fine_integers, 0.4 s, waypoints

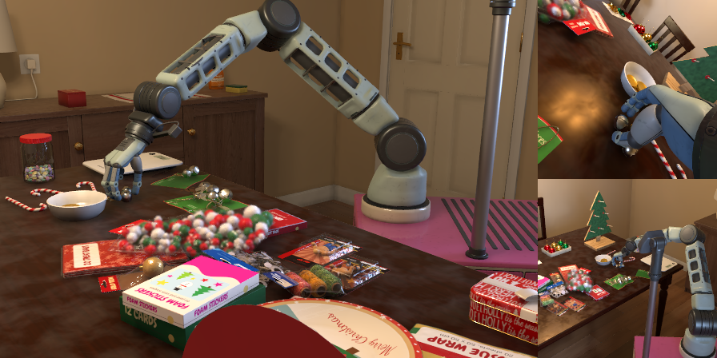R 882 368 23, 0 0 -100, 57 82 0, 34, tips 13 16 104, 20 63 105, 5 63 105, -9 34 55, -18 33 50. Camera 441 1573 387, 10 -96 -26, -99 -11 1
88240,36792,2274,-9420,-29966,-2,3442,1251,1598,10397,1986,6312,10520,507,6289,10491,-853,3368,5540,-1834,3290,4987

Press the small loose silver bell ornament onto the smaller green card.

88215,36791,1751,-9423,-29963,0,3300,1257,1742,10398,1985,6115,10519,505,6092,10489,-854,3369,5493,-1797,3283,4919
